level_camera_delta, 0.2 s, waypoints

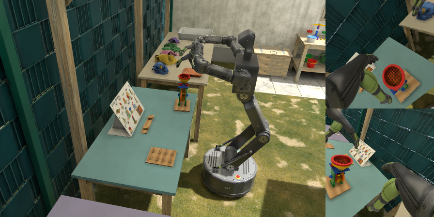R 249 917 2458, -23 90 -36, -87 -36 -34, 96, tips 15 -18 120, 21 111 121, 4 112 122, -12 112 118, -28 109 98. L 216 912 2195, 1 100 -3, 93 -2 -38, 96, tips 15 19 119, 21 -113 120, 4 -113 121, -12 -114 118, -28 -111 97. Base. Camera 1282, 1 52 86, 100 -2 0

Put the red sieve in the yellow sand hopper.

R500500500t500499500i500500500m500501500r500500500l500500500 L530484416501500500500t500500500i500500500m500500501r500501500l500500500 B500500500
